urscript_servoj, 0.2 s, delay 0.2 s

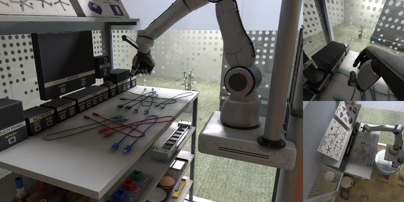R joints 13 14 110 -67 41 114, 672 -238 119, 44 3 -90, 4 -100 -1, 8, tips 24 46 154, 25 88 157, 9 62 105, -14 57 93, -30 56 85. Torso joints 495. Base. Camera -7 1015 415, 39 -87 -30, -91 -41 -1
servoj([0.2296, 0.2366, 1.9189, -1.1631, 0.7154, 1.9940])
rq_move(241)
set_thumb([0.024, 0.046, 0.154])
set_index([0.025, 0.088, 0.157])
set_middle([0.009, 0.062, 0.105])
set_ring([-0.014, 0.057, 0.093])
set_little([-0.030, 0.056, 0.085])
set_torso([0.495])
set_base([0.000, 0.000, 0.0000])

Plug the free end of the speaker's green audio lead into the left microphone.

servoj([0.2288, 0.2383, 1.9183, -1.1694, 0.7187, 1.9992])
rq_move(242)
set_little([-0.031, 0.056, 0.084])
set_base([-0.007, 0.098, -0.0001])
